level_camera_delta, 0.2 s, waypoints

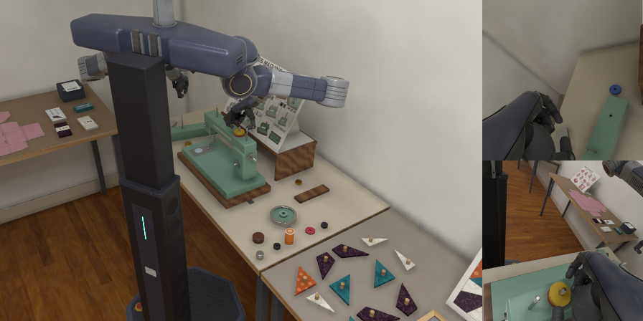R 2 852 1478, -4 98 -20, -98 0 22, 30, tips 16 16 107, 16 78 108, 6 43 74, -10 40 66, -22 39 59. L -255 891 1850, 1 100 -2, -22 -1 -98, 12, tips 17 -28 106, 18 -66 108, 6 -44 74, -10 -40 66, -22 -39 59. Base. Camera 1879, 0 56 83, 100 -1 0

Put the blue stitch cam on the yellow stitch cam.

R540459480500500500499t499500500i500500500m500500500r500500500l500500500 L529505530497527494499t500500500i500500500m500500500r500500500l500500500 B500500500
